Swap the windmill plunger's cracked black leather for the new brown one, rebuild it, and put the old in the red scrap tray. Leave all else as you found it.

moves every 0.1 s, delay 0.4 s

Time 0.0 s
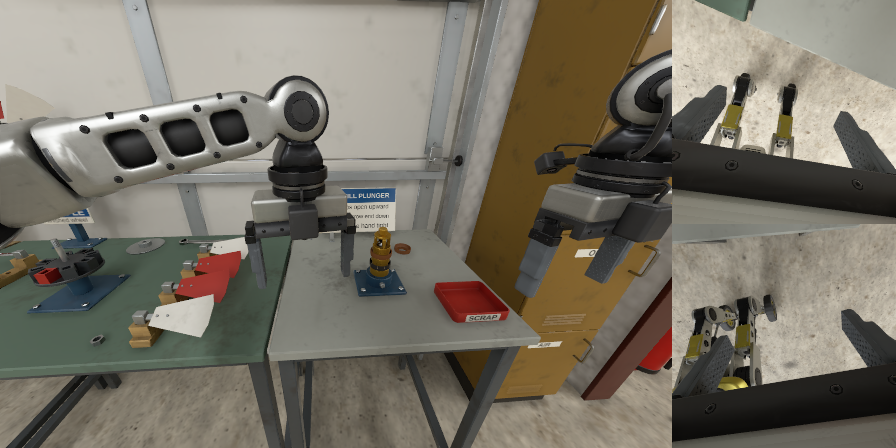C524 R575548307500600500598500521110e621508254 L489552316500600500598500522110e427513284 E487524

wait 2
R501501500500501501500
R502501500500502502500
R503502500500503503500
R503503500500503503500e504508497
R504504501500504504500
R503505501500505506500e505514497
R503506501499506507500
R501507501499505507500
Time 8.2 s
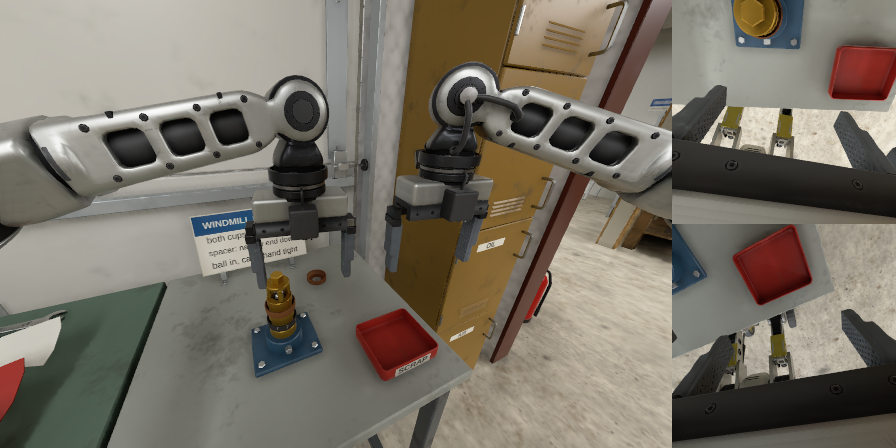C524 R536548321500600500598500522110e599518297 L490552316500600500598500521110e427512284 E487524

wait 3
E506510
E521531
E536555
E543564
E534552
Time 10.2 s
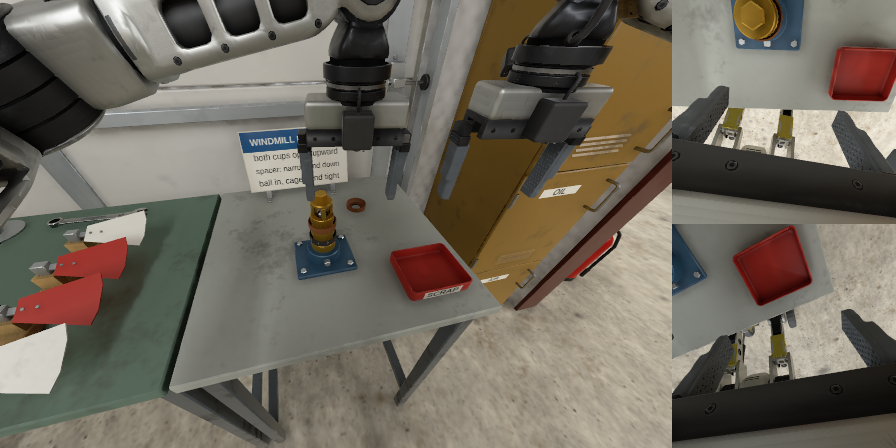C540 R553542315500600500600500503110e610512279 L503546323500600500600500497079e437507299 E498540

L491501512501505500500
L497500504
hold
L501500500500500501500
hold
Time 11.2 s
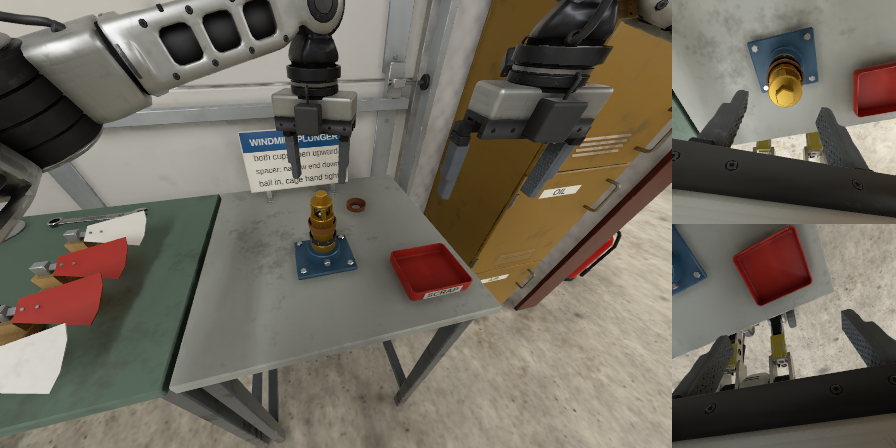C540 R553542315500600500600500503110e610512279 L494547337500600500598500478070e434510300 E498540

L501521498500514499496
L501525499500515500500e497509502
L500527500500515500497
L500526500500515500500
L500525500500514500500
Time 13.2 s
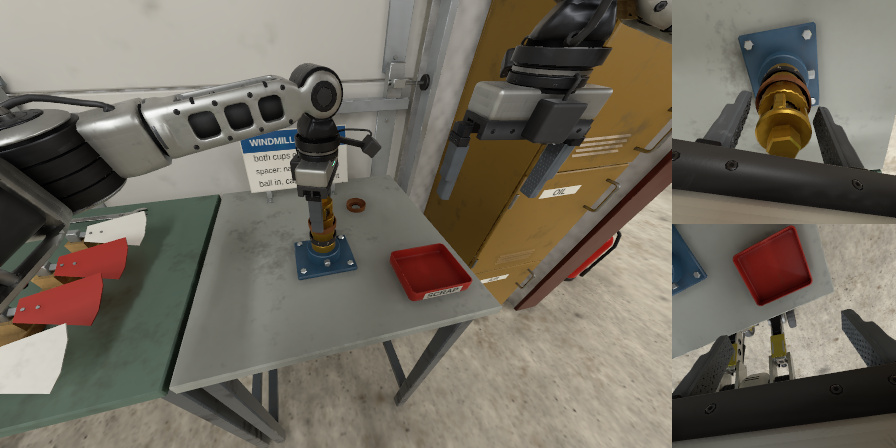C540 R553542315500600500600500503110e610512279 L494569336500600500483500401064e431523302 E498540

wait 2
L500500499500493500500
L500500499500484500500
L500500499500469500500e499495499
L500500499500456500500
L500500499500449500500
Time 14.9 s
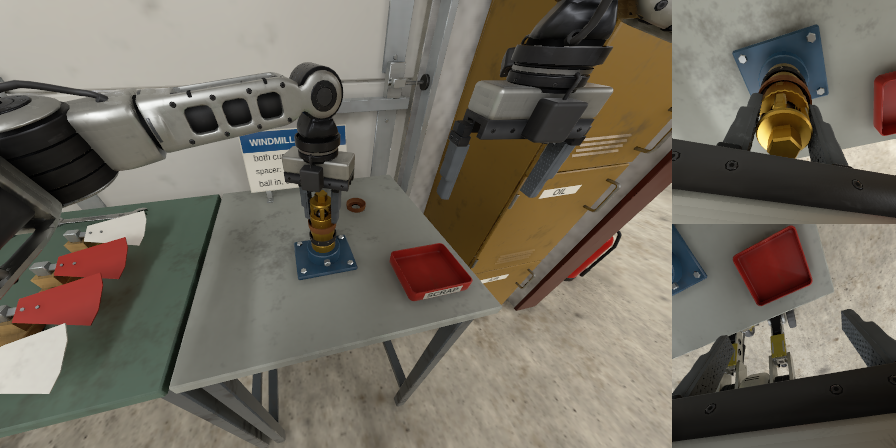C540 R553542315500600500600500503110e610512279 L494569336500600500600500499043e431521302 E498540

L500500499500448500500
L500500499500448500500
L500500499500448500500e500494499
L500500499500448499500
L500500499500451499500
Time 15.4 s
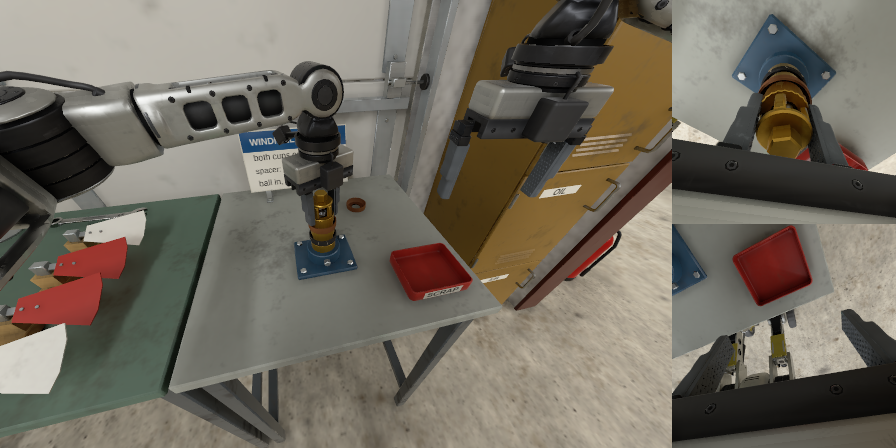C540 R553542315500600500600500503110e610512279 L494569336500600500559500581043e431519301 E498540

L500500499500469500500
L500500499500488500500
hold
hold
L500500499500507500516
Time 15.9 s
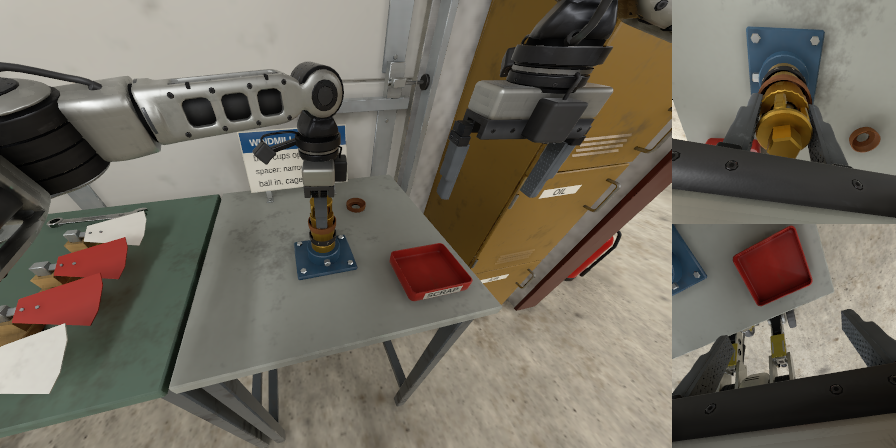C540 R553542315500600500600500503110e610512279 L494569336500600500480500598043e431517301 E498540

L500500499500516500500
L500500500500533500500
L500500501500548500500e500501500
L500500500500555500500
L500499500500557500500
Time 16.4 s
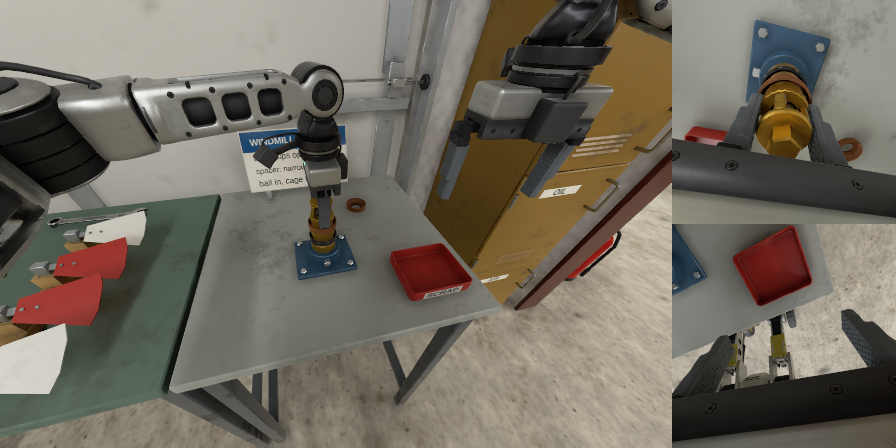C540 R553542315500600500600500503110e610512279 L494569336500600500488500599059e431518301 E498540

L500500500500557500500
L500500500500557500500e499502500
L500500500500557500500
L500499500500556500500
L500500500500556500500
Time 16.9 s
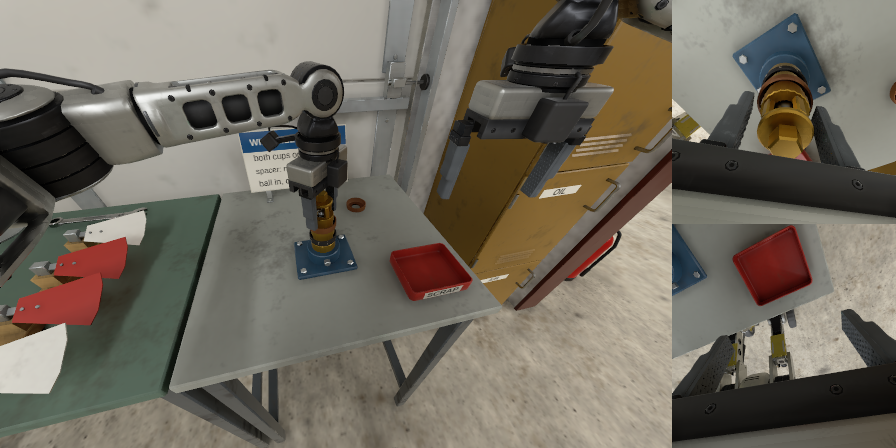C540 R553542315500600500600500503110e610512279 L494568336500600500567500574059e431520302 E498540

L500501500500557500500e500501500
L500501500500557500500
L500500500500557500500
L500500500500556500500
L500500500500556500500e500501500
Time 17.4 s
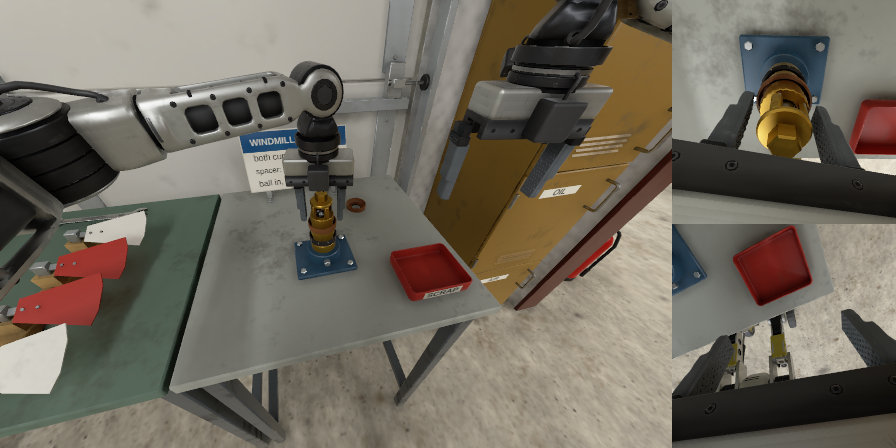C540 R553542315500600500600500503110e610512279 L494569336500600500595500470059e431521302 E498540

L500500500500557500500
L500499500500557500500
L500500500500557500500
L500500500501557500500e500499500
L500500500501556500500
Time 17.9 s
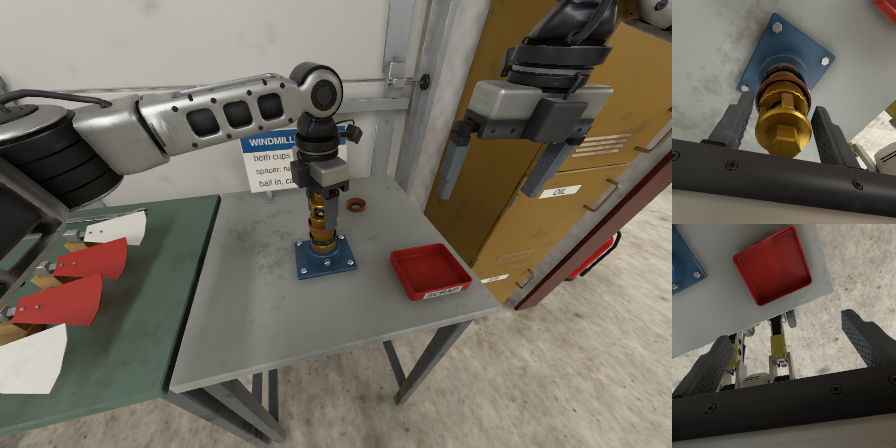C540 R553542315500600500600500503110e610512279 L494569336500600500533500406059e431522302 E498540

L500500500500556500500
L500500500500557500500
L500500500500557500500e500500500
L500500500500557500500
L500500500500557500500
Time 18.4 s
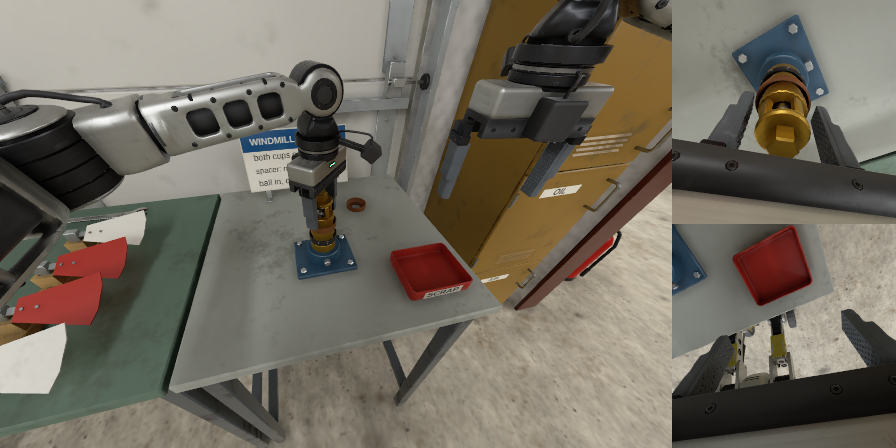C540 R553541315500600500600500503110e610511279 L494568336500600500428500430059e431523302 E498540

L500501500500556500500
L500500500500553500500e500500500
L500500500500534500500
hold
L500500500500502500500
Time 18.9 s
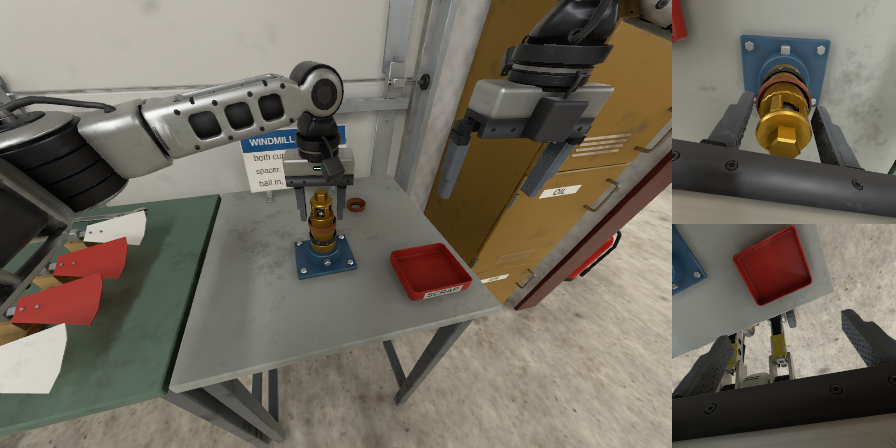C540 R553541315500600500600500503110e610511279 L494569336500600500401500516059e431525302 E498540

hold
hold
L500500500500493500475
L500500500500484500500
L501500500500467499500
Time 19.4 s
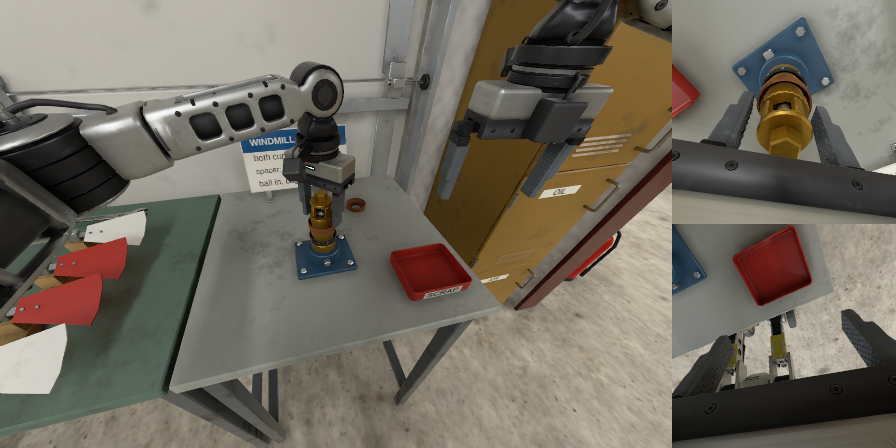C540 R553542315500600500600500503110e610512279 L494569336500600500416500554059e431524302 E498540

L501500500500452500500
L500500500500445500500e498497499
L500500500500444500500
L500500500500443500500
L500500500500443500500e499496499
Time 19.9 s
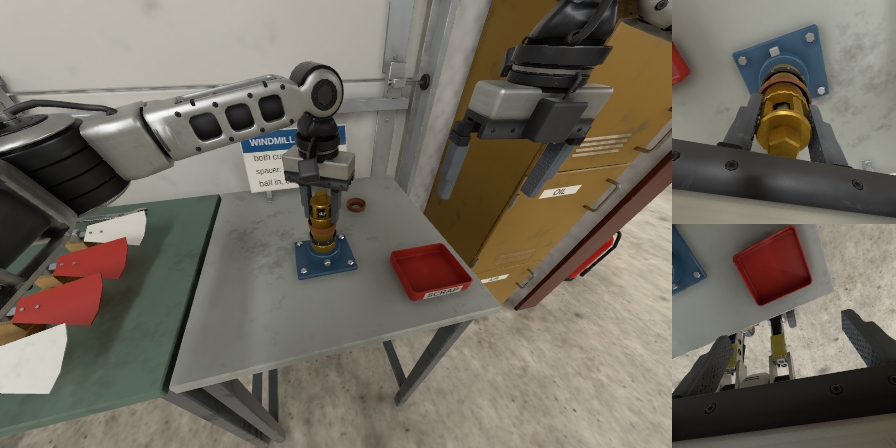C540 R553542315500600500600500503110e610512279 L494569336500600500401500512043e431525302 E498540

L500500500500443500500
L500500500500443500500
L499500500500443500500
L499500499500443500500
L499500499500443500500e498495499
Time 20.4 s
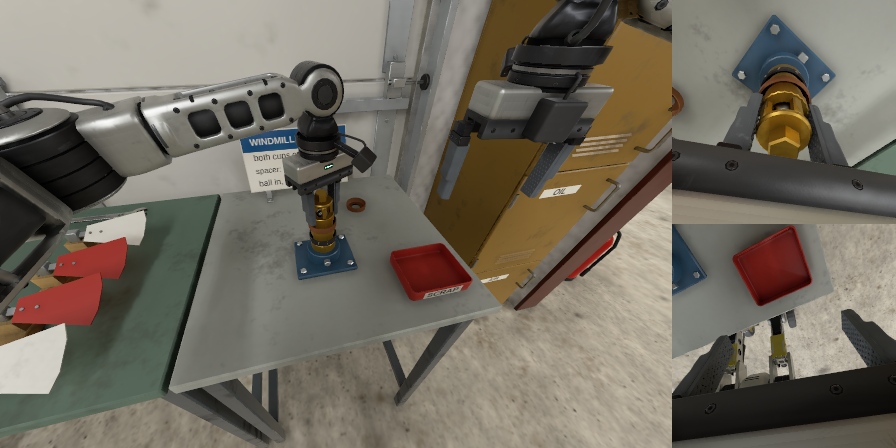C540 R553541315500600500600500503110e610511279 L494568336500600500447500415043e431522302 E498540

L499500499500444500500
L499500499500444500500
L499500499500443500500
L499500498499443500500e498497499
L499500498499443500500
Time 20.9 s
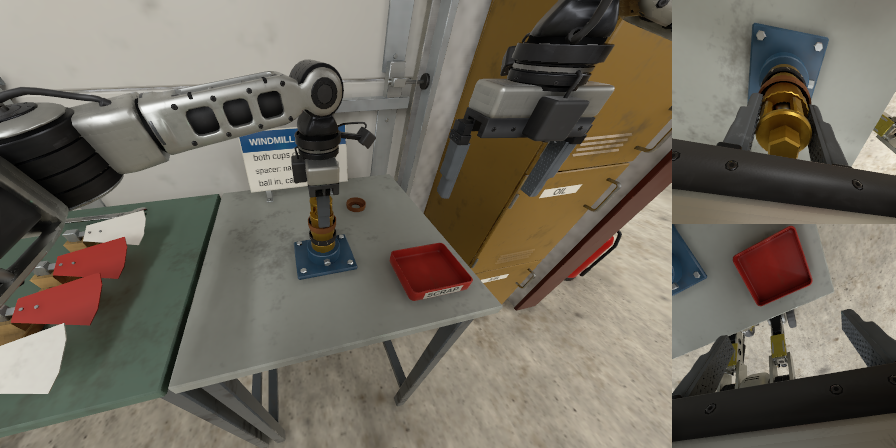C540 R553541315500600500600500503110e610511279 L494568336500600500536500407043e431522302 E498540

L500500498499443500500
L500500498499443500500e500496499
L500500498499444500500
L500500498499444499500
L500500498500443499500
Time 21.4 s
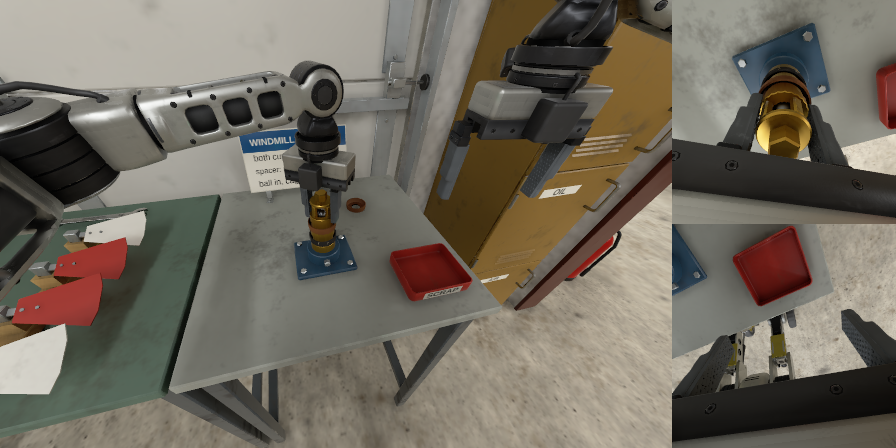C540 R553542315500600500600500503110e610512279 L494569336500600501599500484043e431521302 E498540

L501500498500443499500e499494499
L501500498500443500500
L501500498500444500500
L501500498500444499500
L501500499500447499500
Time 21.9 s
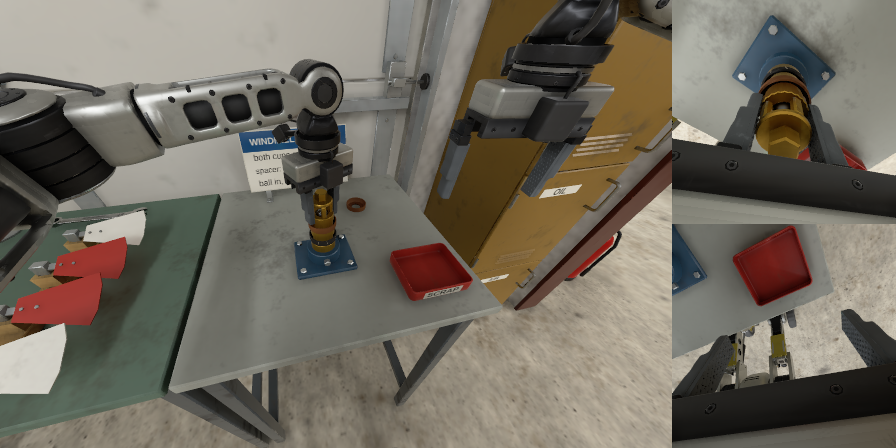C540 R553541315500600500600500503110e610511279 L494568336500600500564500577043e431518301 E498540

L501500499500466500500
L501500499500487500500
hold
hold
L501500499500507500516e499498499
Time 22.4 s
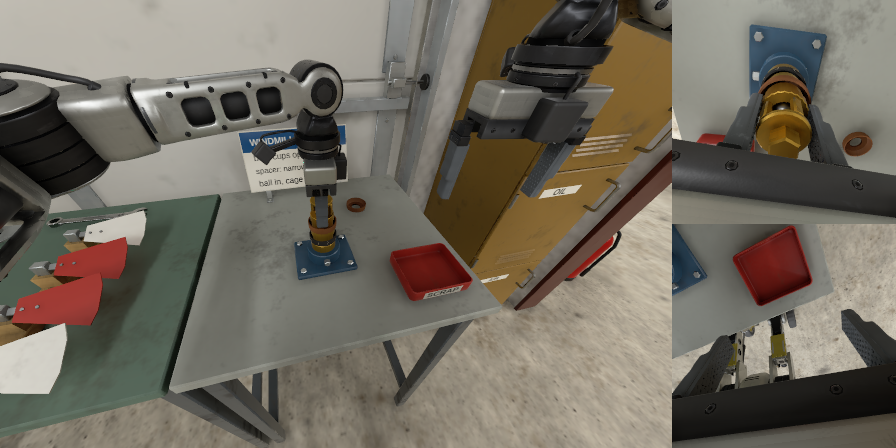C540 R553542315500600500600500503110e610512279 L494568336500600500478500598043e431517301 E498540

L501500499500517500500
L501500500500533500500
L500500500500548500500
L500500500500555500500e499502500
L500500500500557500500
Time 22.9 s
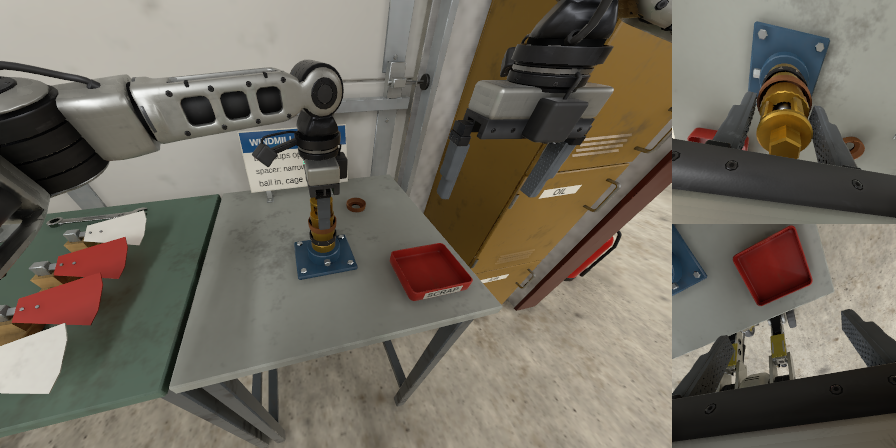C540 R553542315500600500600500503110e610512279 L494568336500600500488500599059e431517301 E498540

L500500500500557500500
L500500500500557500500
L500500500500556500500e500501500
L500500500500556500500
L500500500500557500500
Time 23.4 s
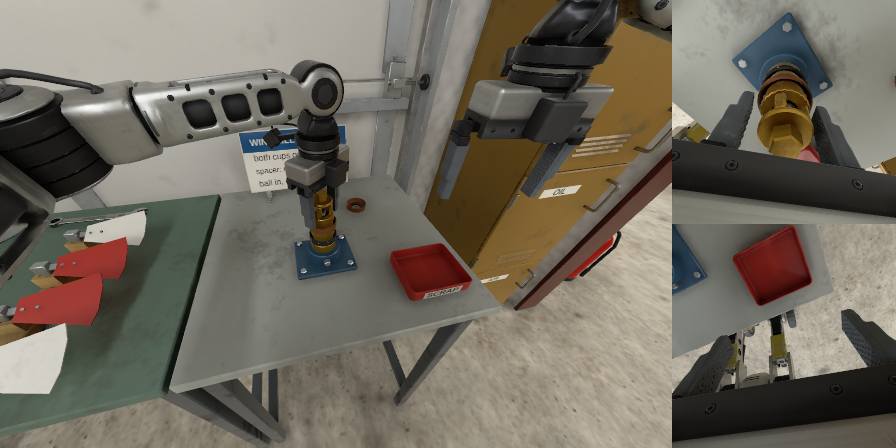C540 R553542315500600500600500503110e610512279 L494568336500600500581500559059e431519302 E498540

L500500500500557500500
L500500501500557500500e500501500
L500500501500557500500
L500500500500556500500
L500500500500556500500
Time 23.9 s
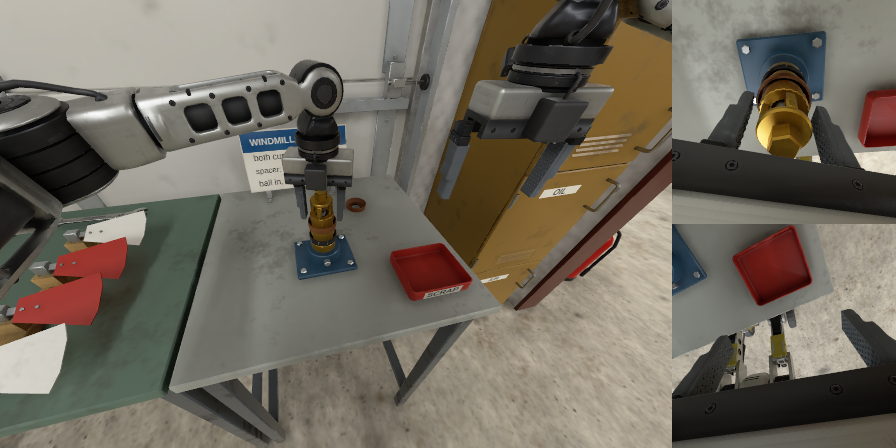C540 R553542315500600500600500503110e610512279 L494568336500600500595500470059e431521302 E498540

L500500500501557500500e499502500
L501500500501557500500
L500500500500557500500
L500500500500557500500e500501500
L500500500500556500500
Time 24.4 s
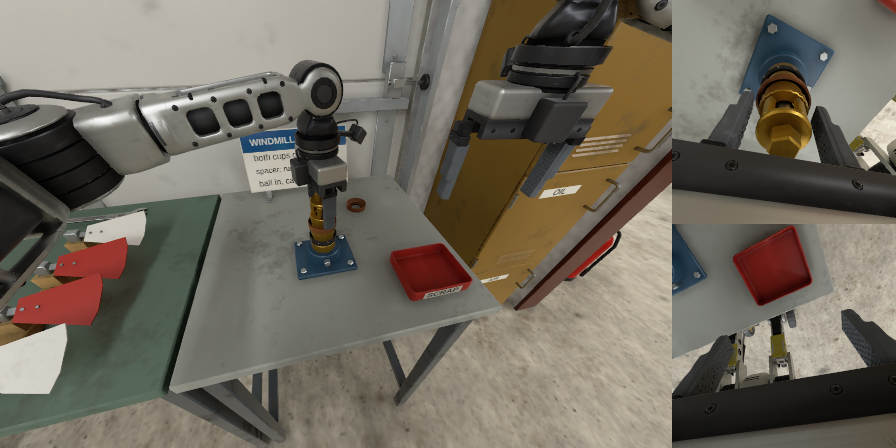C540 R553542315500600500600500503110e610512279 L494568336501600500513500401059e431523302 E498540

L500500500501556500500
L500501500500557500500e500501500
L500500500500557500500
L500499500500557500500
L500500500500557500500
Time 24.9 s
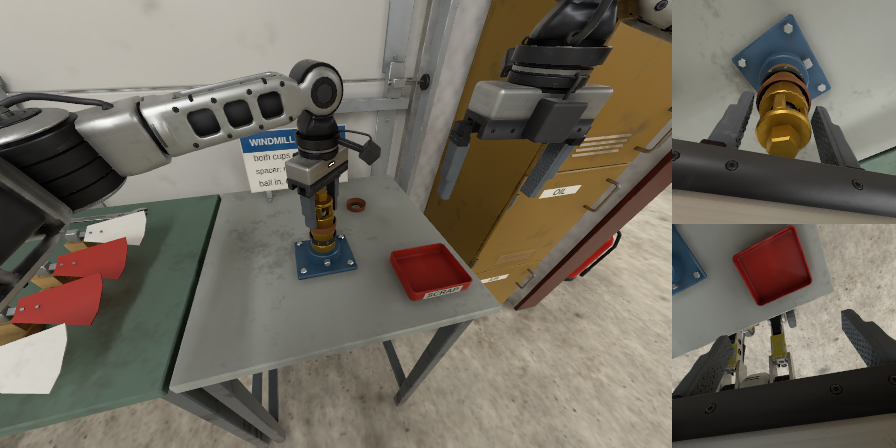C540 R553542315500600500600500503110e610512279 L494568336501600500422501438059e431524302 E498540

L500500500500556500500e500501500
L500500500501552500500
L500500500501534500500
L500501500500513500500
hold
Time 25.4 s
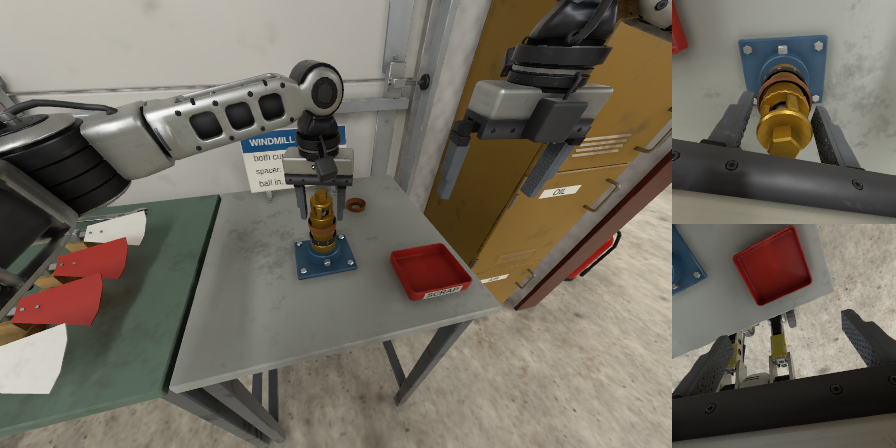C540 R553542315500600500600500503110e610512279 L494568336500600499403500526059e431525302 E498540

L500500500
L500500500500499500475
L500500500500493500500
L500500500500484500500
L501500500500468500500e499496499
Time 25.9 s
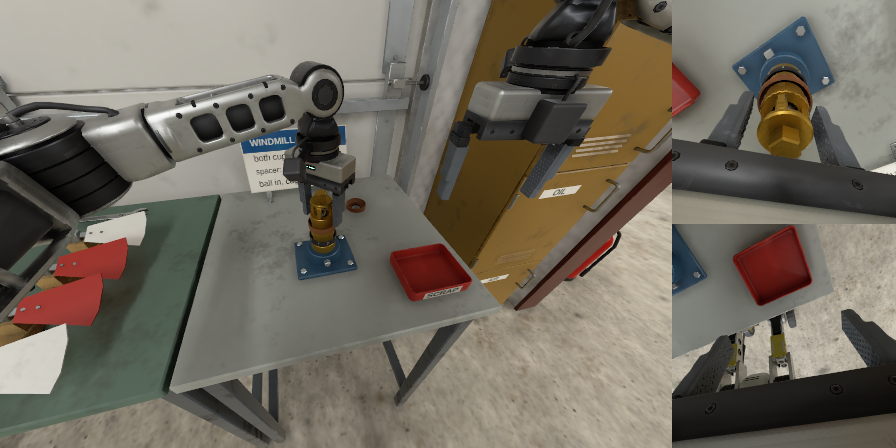C540 R553542315500600500600500503110e610512279 L494569336500600500415500553059e431525302 E498540

L501500500500453500500
L501500500500445500500
L501500500500443500500
L501500500500443500500e499497499
L501500500500443500500
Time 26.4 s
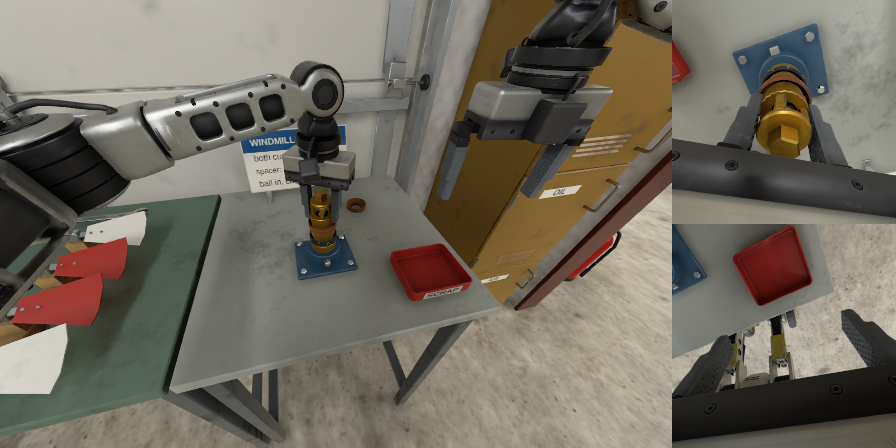C540 R553542315500600500600500503110e610512279 L494568336500600500401500513043e431524302 E498540

L500500500500443500500
L500500500500444500500
L500500500500444500500e498497499
L500500500500443500500
L500500500500443500500
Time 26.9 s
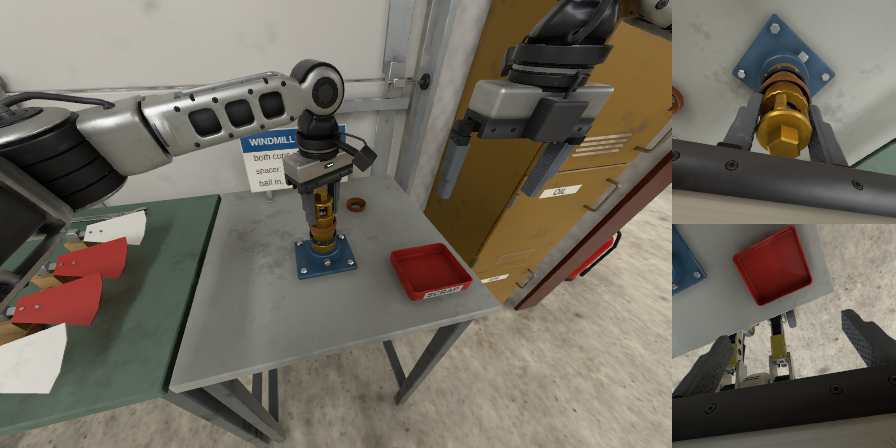C540 R553541315500600500600500503110e610512279 L494568336500600500447500415043e431523302 E498540

L500500499500443500500e498498499
L500500499500443500500
L500500499500443500500
L500500499500443500500e501495500
L500500499500443500500
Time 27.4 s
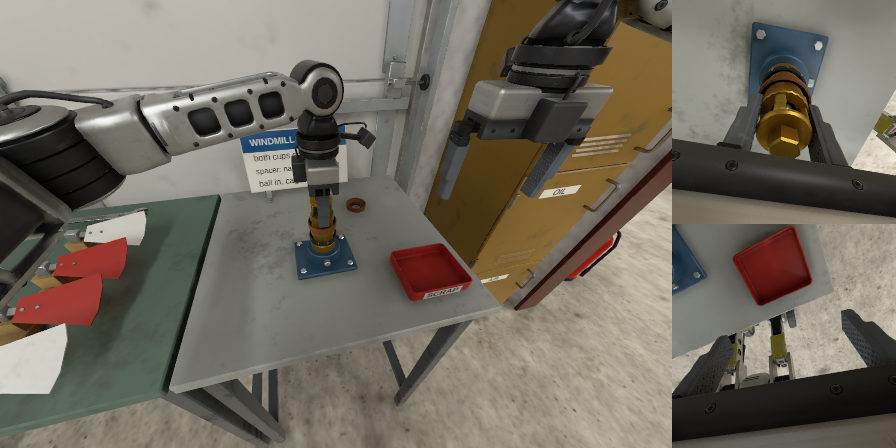C540 R553542315500600500600500503110e610512279 L494568336500600500536500407043e431522302 E498540

L500500499500444500500
L501500499500444500500
L501500499500443500500e500495499
L501500499500443500500
L501500499500443500500
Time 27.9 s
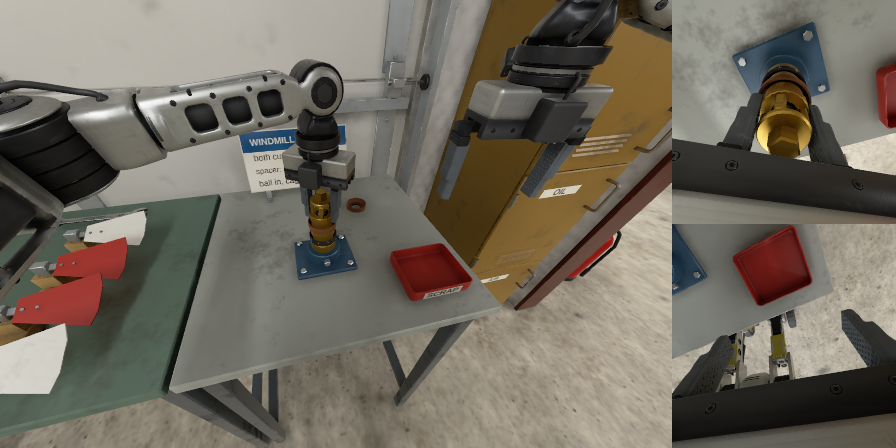C540 R553542315500600500600500503110e610512279 L494568336500600500599500484043e431521302 E498540

L501500499500444499500e499495499
L501500499500444499500
L501500499500443500500
L501500499500443500500
L501500499500447499500
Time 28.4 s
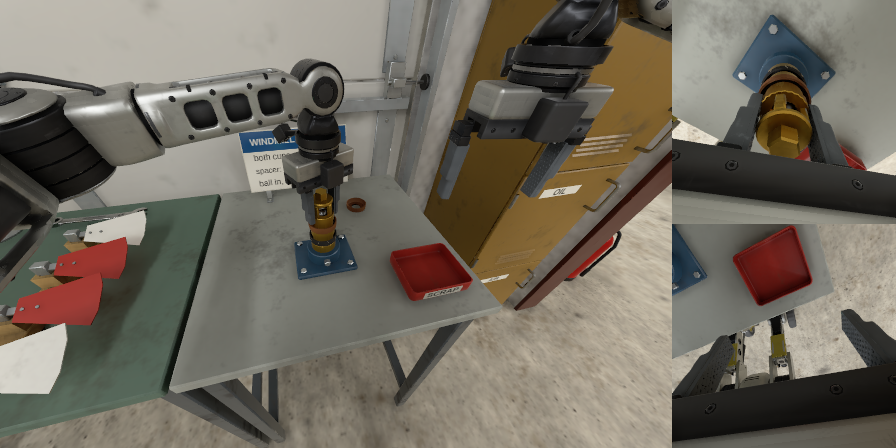C540 R553542315500600500600500503110e610512279 L494568336500600500565500576043e431518301 E498540

L501500499500466499500e499495499
hold
hold
hold
L501500499500507500516
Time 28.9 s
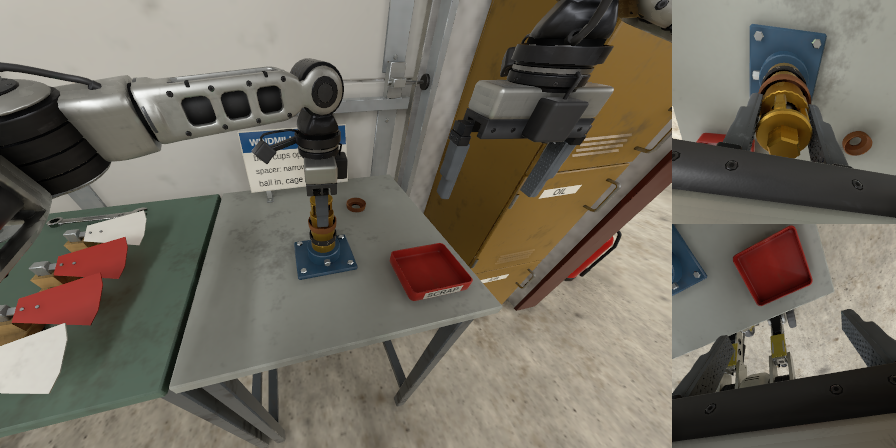C540 R553542315500600500600500503110e610512279 L494568336500600500478500598043e431517301 E498540

L501500499500516500500
L500500500500531500500
L500500501500544500500
L500500501500551500500
L500499500500552500500e499502500
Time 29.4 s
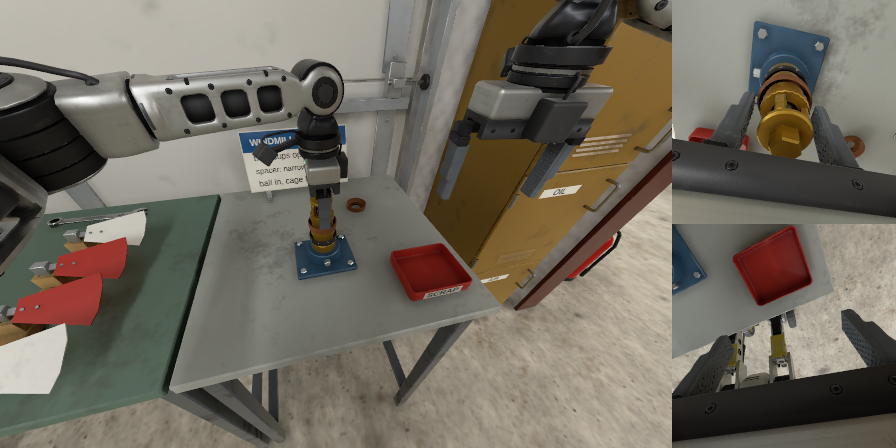C540 R553542315500600500600500503110e610512279 L494568336500600500494500600059e431517301 E498540

L500500500500552500500
L500500500500553500500
L500500500500553500500
L500500500500552500500e500501500
L500500500500552500500
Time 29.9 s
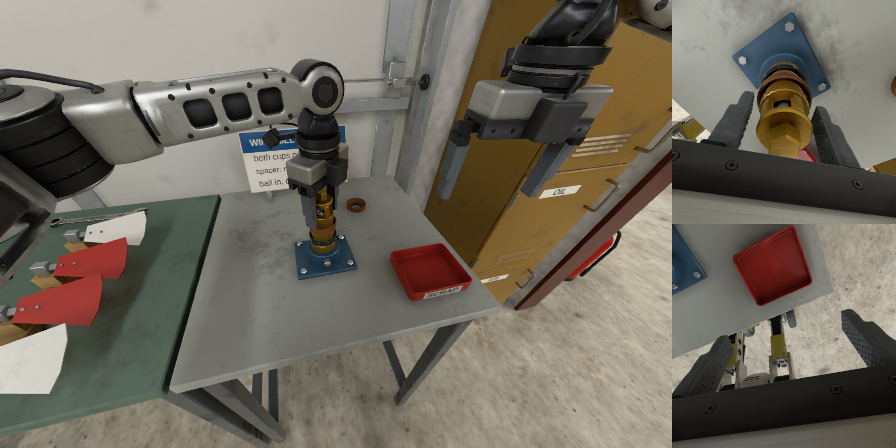C540 R553542315500600500600500503110e610512279 L494568336500600500576500565059e431519302 E498540

L500500500500552500500
L500500500500553500500
L500500500500553500500e500501500
L500500500500552500500
L500500500500552500500
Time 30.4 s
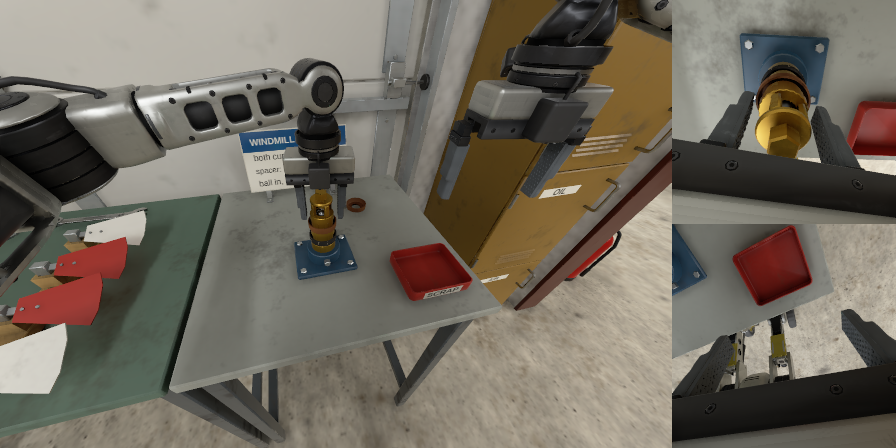C540 R553542315500600500600500503110e610512279 L494568336500600500597500475059e431521302 E498540

L500500500500552500500
L500500500501552500500e499501500
L500500500501553500500
L499500500500553500500
L500500500500552500500e500501500
